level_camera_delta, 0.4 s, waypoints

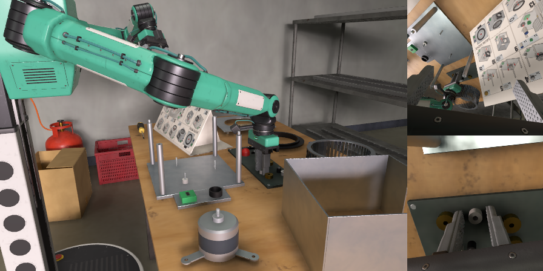R 176 416 931, 0 100 -1, -35 1 94, 31. L -171 96 1266, 33 88 -35, 52 14 84, 110. Base. Camera 439, -1 30 95, 100 3 0

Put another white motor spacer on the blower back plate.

R500500500501499501491 L500500501500500500500 B500501500
